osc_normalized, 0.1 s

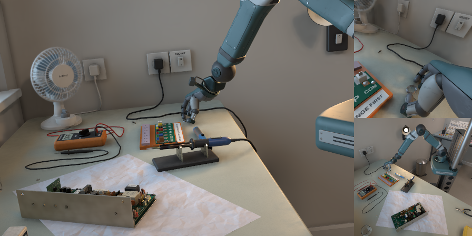R 691 137 -3, 16 39 -91, 94 -33 2, 21, tips 17 22 106, 17 72 108, 6 44 74. Base. Camera -450 986 417, 78 -56 -27, -60 -80 -9

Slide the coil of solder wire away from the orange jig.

[0.000, 0.000, 0.000, 0.006, -0.001, 0.003, 0.68, 0.002, 0.013, 0.002, 0.000, -0.016, 0.000, 0.000, 0.000, 0.000, 0.000, 0.000, 0.000]
